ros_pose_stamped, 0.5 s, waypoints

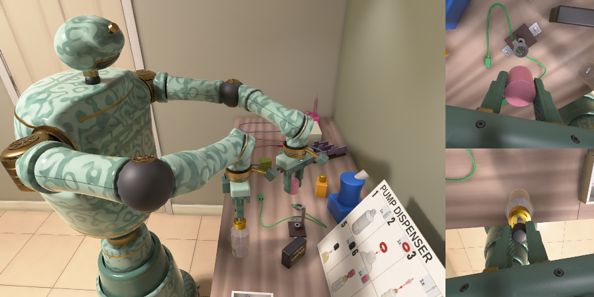R 460 -38 176, -1 -1 -100, 32 -95 0, 18. L 598 107 173, 1 0 -100, -65 -76 -1, 35. Base. Camera 612 -638 755, -26 82 -52, 96 27 -6
right_pose: {position: {x: 0.4601, y: -0.0381, z: 0.1762}, orientation: {x: 0.987, y: 0.160, z: -0.006, w: 0.002}}
right_gripper: {position: 0.0180}
left_pose: {position: {x: 0.5978, y: 0.1071, z: 0.1726}, orientation: {x: -0.937, y: 0.349, z: -0.004, w: 0.003}}
left_gripper: {position: 0.0349}
base: {forward: 0.0000, left: 0.0000, turn_left: 0.000}

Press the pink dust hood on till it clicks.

right_pose: {position: {x: 0.4601, y: -0.0381, z: 0.1582}, orientation: {x: 0.987, y: 0.159, z: -0.005, w: 0.002}}
right_gripper: {position: 0.0105}
left_pose: {position: {x: 0.5975, y: 0.1069, z: 0.1727}, orientation: {x: -0.936, y: 0.351, z: -0.003, w: 0.003}}
left_gripper: {position: 0.0290}
base: {forward: -0.0001, left: 0.0000, turn_left: 0.000}
